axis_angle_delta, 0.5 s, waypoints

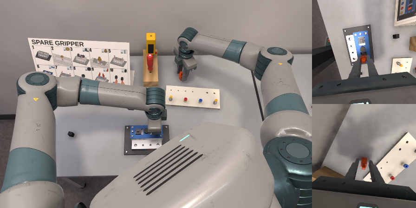R 662 -301 35, -1 1 -100, -99 -14 1, 40. L 414 -78 97, 0 -1 -100, 96 -29 0, 20. Base. Camera 72 36 1053, 42 -15 -90, -31 -95 1

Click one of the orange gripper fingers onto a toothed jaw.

right position: 0.0 0.0 -0.9; rotation: -0.23 -0.96 -0.13 0.2
left position: 0.0 0.0 0.3; rotation: -0.32 -0.94 0.11 0.1; gripper: 1.1
base: 0.0 0.0 0.0
